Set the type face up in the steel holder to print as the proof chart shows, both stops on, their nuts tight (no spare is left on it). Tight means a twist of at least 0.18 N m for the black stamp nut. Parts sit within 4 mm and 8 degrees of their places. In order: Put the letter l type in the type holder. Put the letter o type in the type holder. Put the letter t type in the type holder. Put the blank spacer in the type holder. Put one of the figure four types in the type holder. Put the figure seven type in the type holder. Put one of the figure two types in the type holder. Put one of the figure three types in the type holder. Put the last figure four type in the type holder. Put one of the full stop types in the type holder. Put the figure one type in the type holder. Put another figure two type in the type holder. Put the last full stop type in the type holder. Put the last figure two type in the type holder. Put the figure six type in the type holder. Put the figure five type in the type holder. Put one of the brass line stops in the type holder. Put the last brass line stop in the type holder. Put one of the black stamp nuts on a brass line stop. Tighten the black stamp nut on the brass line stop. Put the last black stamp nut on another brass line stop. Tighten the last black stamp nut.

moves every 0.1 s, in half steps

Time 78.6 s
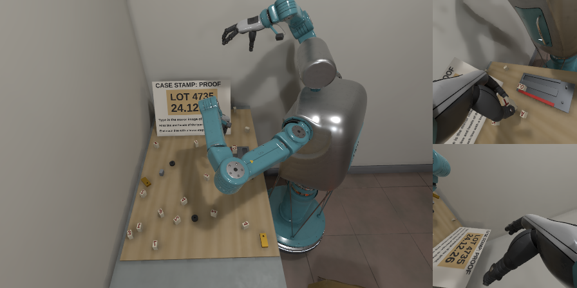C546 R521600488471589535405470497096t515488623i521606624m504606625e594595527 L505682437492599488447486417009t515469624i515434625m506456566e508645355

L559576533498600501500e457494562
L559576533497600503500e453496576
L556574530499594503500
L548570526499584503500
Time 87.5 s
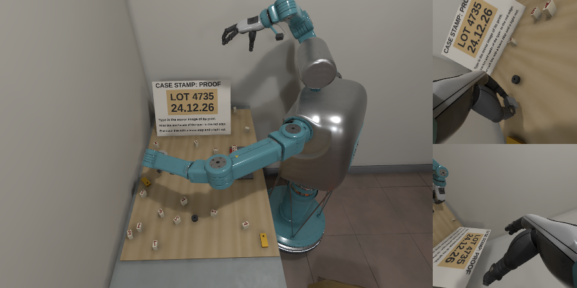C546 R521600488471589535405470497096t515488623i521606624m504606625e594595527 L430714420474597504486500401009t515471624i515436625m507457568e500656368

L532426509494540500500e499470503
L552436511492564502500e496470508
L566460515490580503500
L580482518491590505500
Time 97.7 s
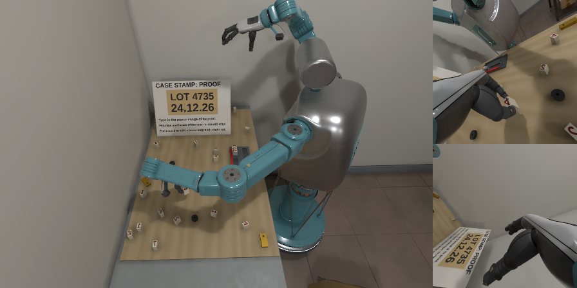C546 R521600488471589535405470497096t515488623i521606624m504606625e594595527 L466704385496600498417496445010t515471625i516437626m507456567e510652353

L573486571493556511500
L582498579497550509500
L590502584498542507500
L593502588499532504500e492492507
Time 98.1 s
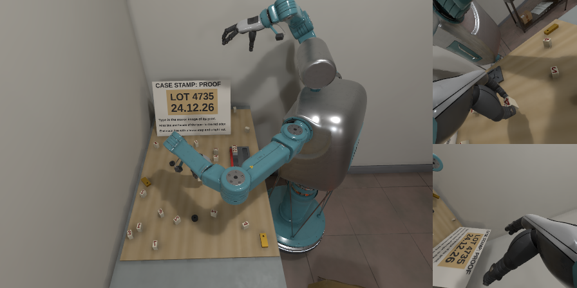C546 R521600488471589535405470497096t515488623i521606624m504606625e594595527 L482703401487599496403486478010t515471625i516437626m507456567e511652351

L594500589501524502500e485490518
L595500591501516502500e477490526
L597502591500512500500
L595502591502510499500
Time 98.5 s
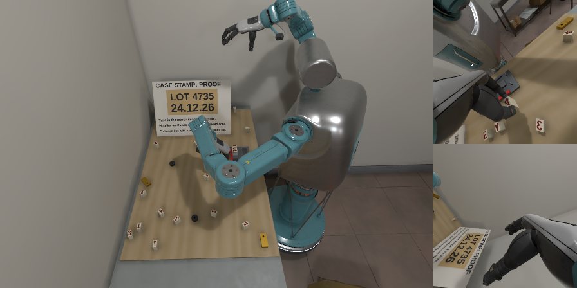C546 R521600488471589535405470497096t515488623i521606624m504606625e594595527 L501702420483599497402483492010t515471625i516437626m507456567e506650357

L588504585502508499500
L579510575502506499500
L563518559501506497500
L543528541
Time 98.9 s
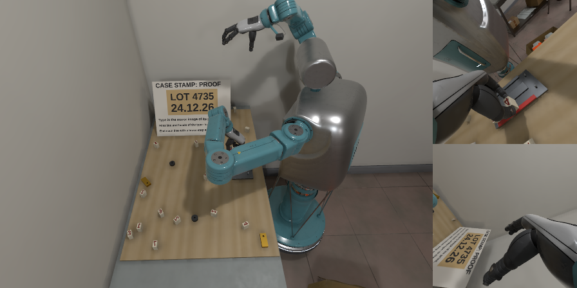C546 R521600488471589535405470497096t515488623i521606624m504606625e594595527 L518704435482598498402482498010t515471625i516437626m507456567e499649369

L524528524
L512522511502500499500
L503514503
hold
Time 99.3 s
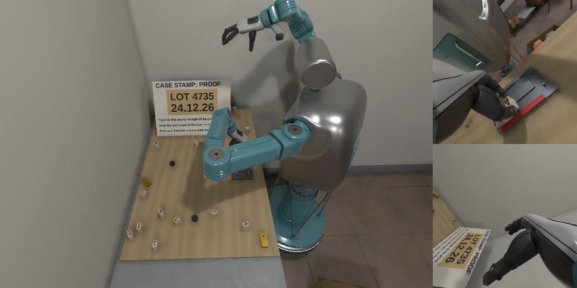C546 R521600488471589535405470497096t515488623i521606624m504606625e594595527 L521709438483598499402482498010t515471625i516437626m507456567e497651373

hold
hold
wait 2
L501510502e499496498
L503520501503498501500
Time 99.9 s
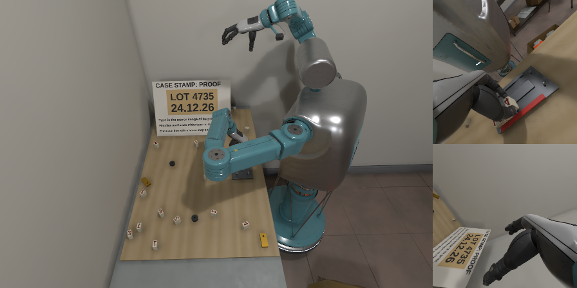C546 R521600488471589535405470497096t515488623i521606624m504606625e594595527 L521710438483599499402483498010t515471625i516437626m507456567e497651373

L501528504
L501528502
L501522502
L501514502
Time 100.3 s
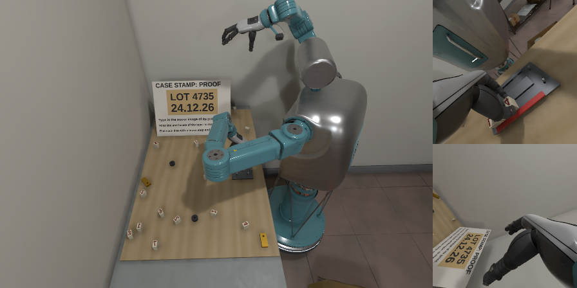C546 R521600488471589535405470497096t515488623i521606624m504606625e594595527 L521715439482598500402482497010t515471625i516437626m507456567e497653373

L504506501
L504502501501500497500
L499502503502500487500
L492502502501500477500
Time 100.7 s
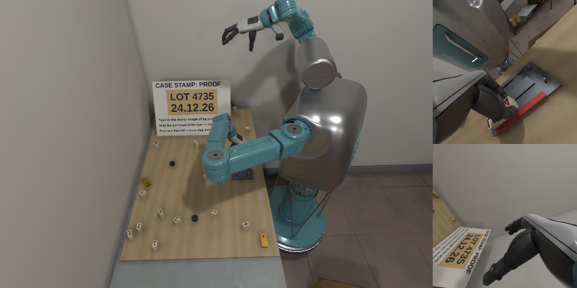C546 R521600488471589535405470497096t515488623i521606624m504606625e594595527 L522716439486599501401486497010t515472625i516437626m507456567e497653373

L490504503501500477500
L491506505501500483500
L495506504501500489500
L498506501499500496500t500495499i500505499m500500499
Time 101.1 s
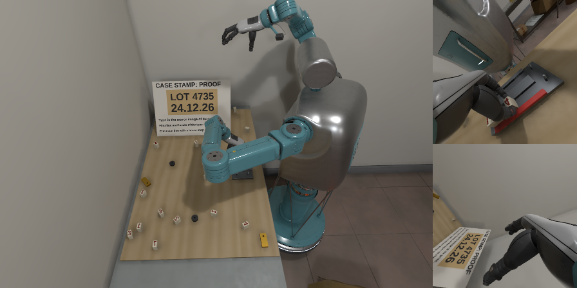C546 R521600488471589535405470497096t515488623i521606624m504606625e594595527 L521717440499600501400499497010t515472625i516437626m507456567e497655374

L498504501t500498500i500502500
Lt500501500i500499500m500500501
L500500500t500501500i500499500m500500501
Lt500502500i500498500
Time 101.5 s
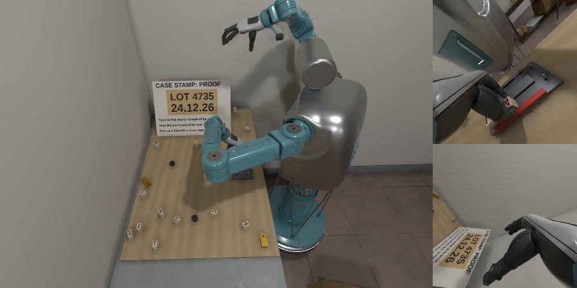C546 R521600488471589535405470497096t515488623i521606624m504606625e594595527 L520718440499600501400499497012t515473625i515435626m507456568e497656374

Lt500502500i500498500
Lt500505500i500494500m500500501
Lt500505499i500494499m500500502
hold
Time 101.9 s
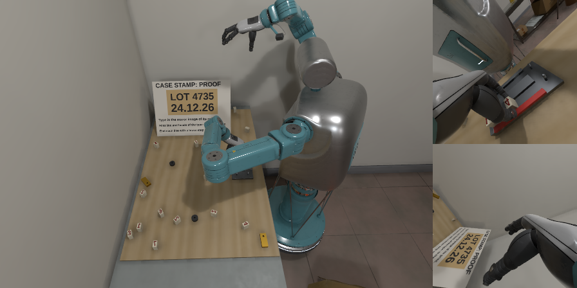C546 R521600488471589535405470497096t515488623i521606624m504606625e594595527 L520718440499600501400499497019t515477625i515430626m507456569e497656374

Lm499500505
hold
hold
Lm500500502
hold
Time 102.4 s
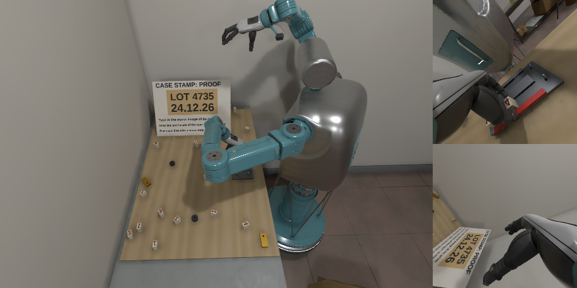C546 R521600488471589535405470497096t515488623i521606624m504606625e594595527 L520718440499600501400499497021t515479624i515428625m506457574e497656374

hold
L500488500
L498474501t500499500
L495456504500494500500
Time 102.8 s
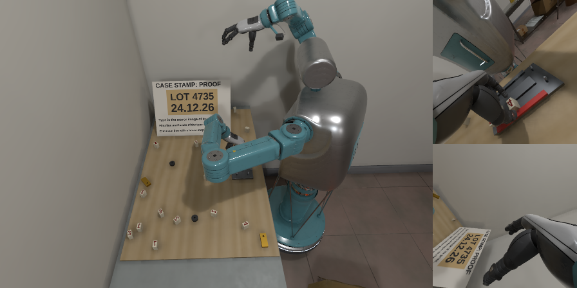C546 R521600488471589535405470497096t515488623i521606624m504606625e594595527 L520714440499600501400499497021t515478624i516428625m506457574e497655374

L488446508500484500500
L462452521500458500500e507478483
L437470533499432498500e508482480
L419486543499412498500
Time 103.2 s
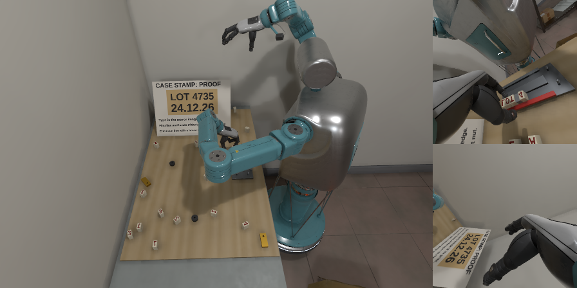C546 R521600488471589535405470497096t515488623i521606624m504606625e594595527 L511706445500600500408500461020t515478624i516428625m506457574e498651371

L414496547500404500500
L410498548501402502500
L410500548501400502500
L410502548500400500500e501490497
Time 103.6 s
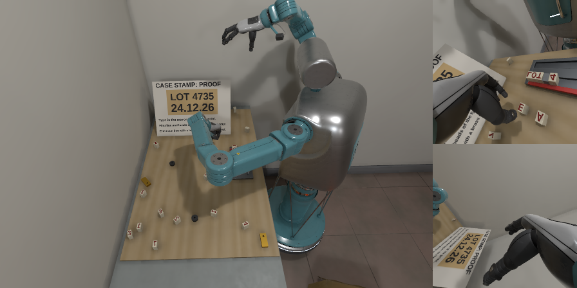C546 R521600488471589535405470497096t515488623i521606624m504606625e594595527 L492705455500600499456499410020t515478624i516428625m506457574e499651368

L412500547503404501500e497484509
L418500545503410501500e493484517
L427502540503418501500
L438512535501430502500
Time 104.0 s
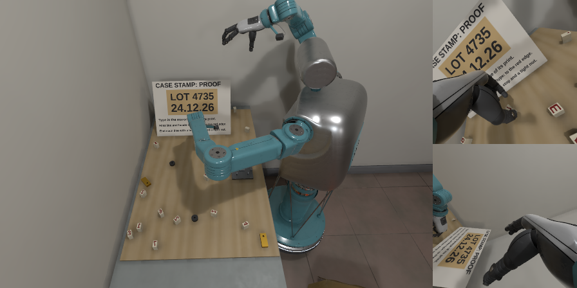C546 R521600488471589535405470497096t515488623i521606624m504606625e594595527 L476706464501600500518500402020t515478624i516428625m506457574e498648371

L448522529501442502500
L465532522501458502500
L477538514501474502500
L490534507501488502500
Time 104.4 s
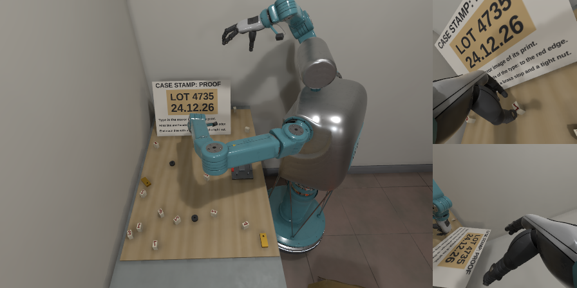C546 R521600488471589535405470497096t515488623i521606624m504606625e594595527 L469712468501600500543500410020t515478624i516428625m506457574e496649377

L497520503501496502500
L500510500
hold
hold
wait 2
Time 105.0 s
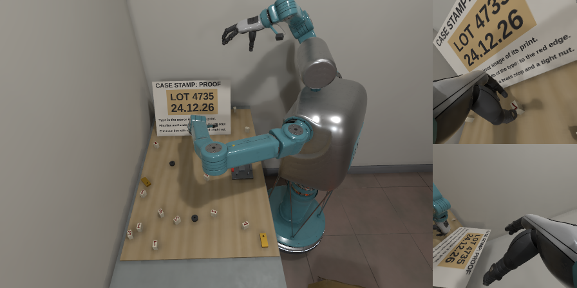C546 R521600488471589535405470497096t515488623i521606624m504606625e594595527 L468714468500600500544500410020t515478624i516428625m506457574e495650378

L502510499
L502520499
L502526499
L500526500t500498500i500502500
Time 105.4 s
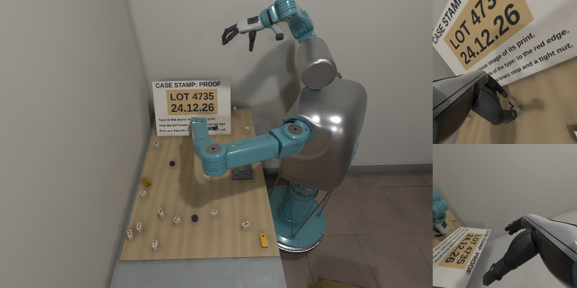C546 R521600488471589535405470497096t515488623i521606624m504606625e594595527 L469718468500600500544500410020t515478624i516428625m506457574e495651378

L500522500t500496500i500504500
L500516500
L500508500t500496500i500504500e499496503
Lt500497500i500504500
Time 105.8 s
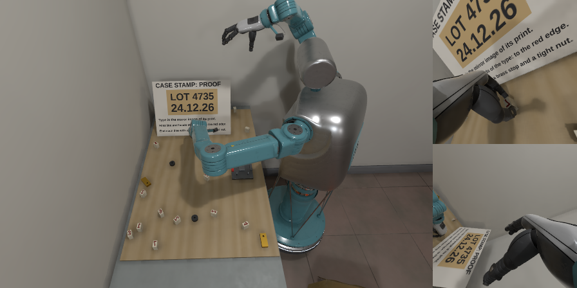C546 R521600488471589535405470497096t515488623i521606624m504606625e594595527 L469721468500600500544500410014t515473624i516432625m506457574e495652379

L500500500t500497500i500504500
Lt500497500i500504500
Lt500497500i500504500
Lt500499500i500502500
Lt500496499i500504499m500500497
L500494500
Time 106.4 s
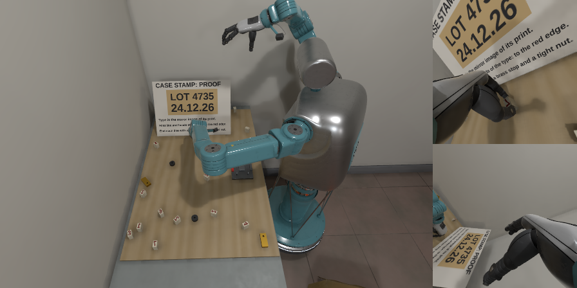C546 R521600488471589535405470497096t515488623i521606624m504606625e594595527 L469721468500600500544500410010t515471624i516436626m506457573e495652379

L500484500t500494499i500506499m500500497
L500464500498502501500m500500497
L504446499498504501500m500500497
L514434491498516501500m500500497
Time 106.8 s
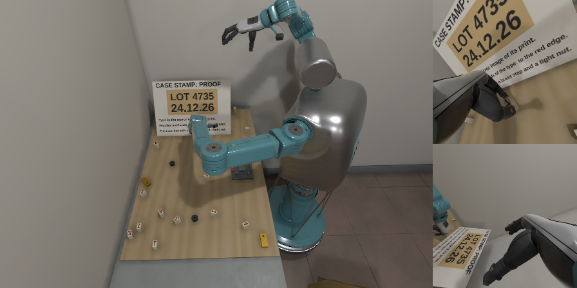C546 R521600488471589535405470497096t515488623i521606624m504606625e594595527 L469712468500600500542500409010t515471624i515436626m506456569e495649378

L533432479497536499500
L553446468495558497500m500499498
L569468459493574498500
L579486451491586499500e512500473
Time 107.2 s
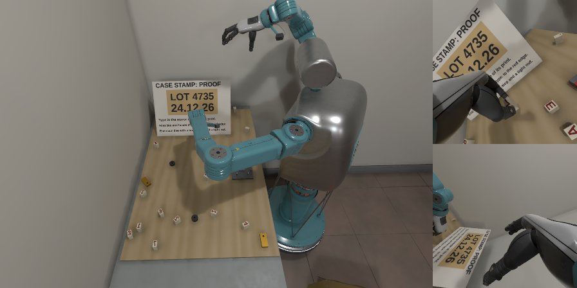C546 R521600488471589535405470497096t515488623i521606624m504606625e594595527 L481703460499600496499496400010t515471624i515436626m506455567e498647371

L585496445491596499500e509498482
L591498443492600501500
L593500443490602503500
L592502441490602503500
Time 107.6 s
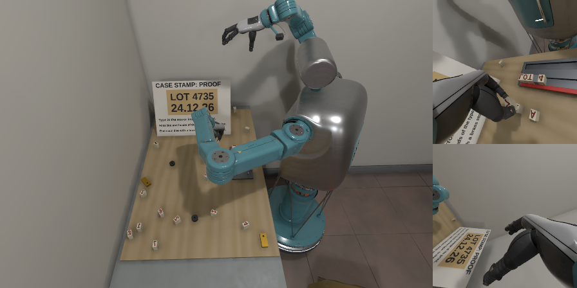C546 R521600488471589535405470497096t515488623i521606624m504606625e594595527 L500702448492599493434489426010t515471624i515436626m506455567e500647367

L592502441490600503500
L588504442493596504500e498496501
L580508447496586506500e497496505
L562516459497568503500e497500503
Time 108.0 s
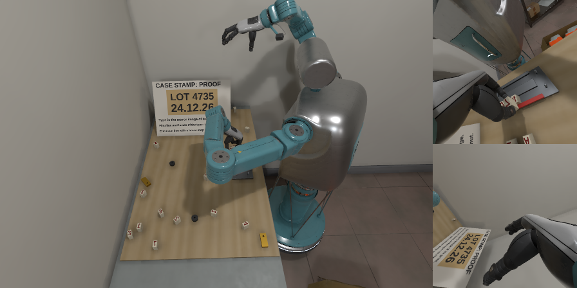C546 R521600488471589535405470497096t515488623i521606624m504606625e594595527 L516703437483599497403483481010t515471624i515436626m506455567e500647367

L543528471497548503500
L526530483498528501500
L512524492498512501500
L503514497
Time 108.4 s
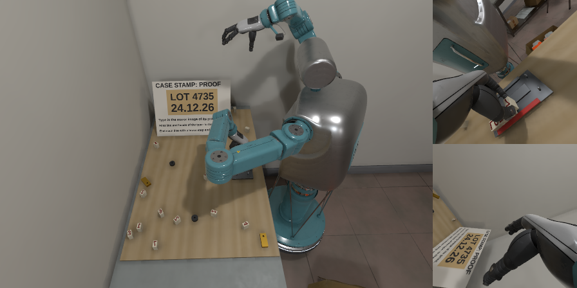C546 R521600488471589535405470497096t515488623i521606624m504606625e594595527 L521709434482598499402482499010t515471624i515436626m506455567e499649368

L500506500
hold
hold
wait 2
L500512500503500495500
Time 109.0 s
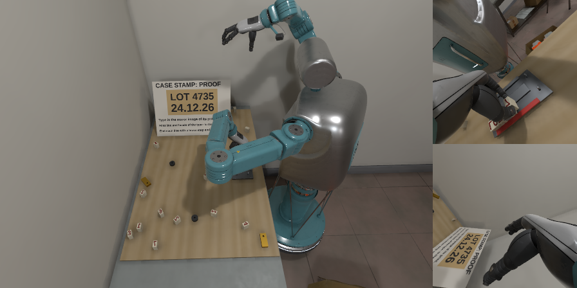C546 R521600488471589535405470497096t515488623i521606624m504606625e594595527 L521709434482598499402482499010t515471624i515436626m506455567e499649369

L501524502504498494500
L501530502504498494500
L499528503
L501522502
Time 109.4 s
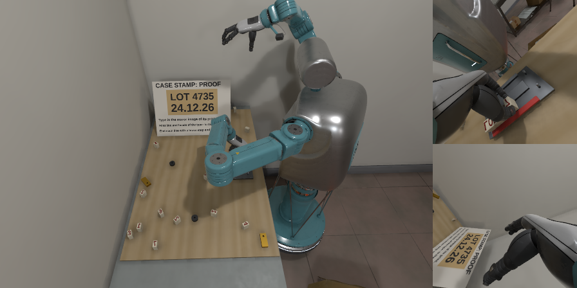C546 R521600488471589535405470497096t515488623i521606624m504606625e594595527 L521715435486599501401486498010t515471624i515436626m506455567e499652368

L503514501
L504506501
L505502503
L499500503501500489500
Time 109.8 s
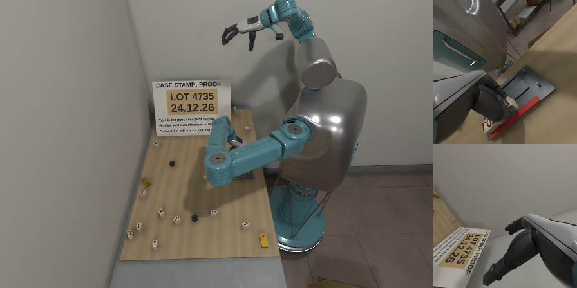C546 R521600488471589535405470497096t515488623i521606624m504606625e594595527 L522716435486599502401486498010t515471625i515436626m506455567e499652369

L492502502501500477500
L489504504500500475500
L491506505500500481500
L495506504501500489500
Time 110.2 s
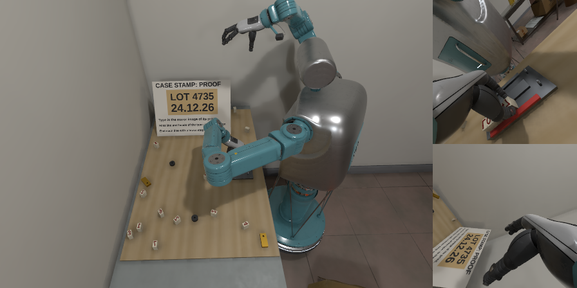C546 R521600488471589535405470497096t515488623i521606624m504606625e594595527 L521717436502600502400502498010t515471625i515436626m506455567e499654370

L498508501t499496499i501504499
Lt500499500i500501500
Lt500501500i500499500
Lt500502500
Lt500502500i500498500
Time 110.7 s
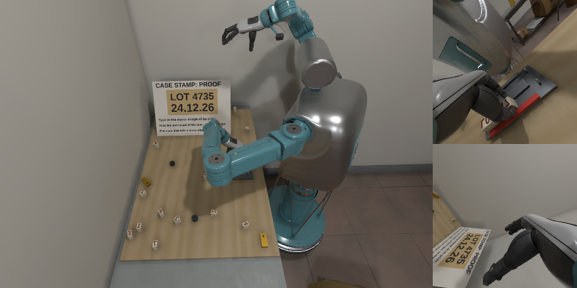C546 R521600488471589535405470497096t515488623i521606624m504606625e594595527 L520718436503600502400503498013t515473625i515435626m506455567e499655370

Lt500503500i500498500
Lt501505500i500494500m500500501
Li500494500m500500502
Lt500503500
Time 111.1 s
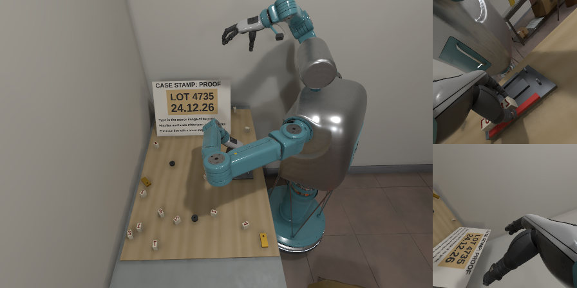C546 R521600488471589535405470497096t515488623i521606624m504606625e594595527 L520718436503600502400503498020t515477625i515429626m506455568e499655370

Lm500500502
Lm500500502
Li500500499m500500502
Lm500500502
Lm500500502
Lm500500502
Lm500500502
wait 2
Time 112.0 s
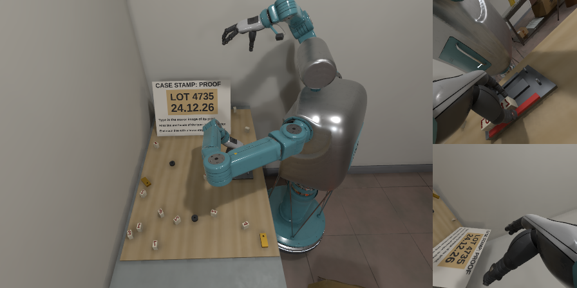C546 R521600488471589535405470497096t515488623i521606624m504606625e594595527 L520718436503600502400503498021t515478625i515428625m506456573e499655370

L500488500m500501501
L500474500
L493456498500498500500
L482442495500494500500e506476487
